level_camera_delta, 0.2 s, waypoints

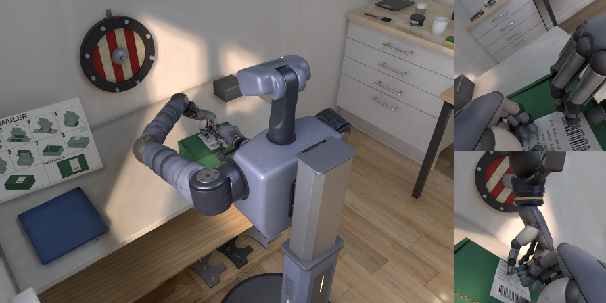R -63 1038 1326, -33 78 54, -35 -63 70, 14, tips 15 32 125, 21 61 126, 4 61 125, -12 62 122, -28 64 110. L -107 1052 1393, 7 100 -6, -74 2 -67, 15, tips 17 -33 123, 21 -64 125, 4 -63 123, -12 -64 121, -28 -65 110. Base. Camera 1143, -2 64 77, 100 3 0

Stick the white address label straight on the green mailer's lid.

R499502502500500500501t500500500i500500500m500500500r500500500l500500500 L496514498497500500509t498505502i500497501m500496502r500501500l500500500 B500500500
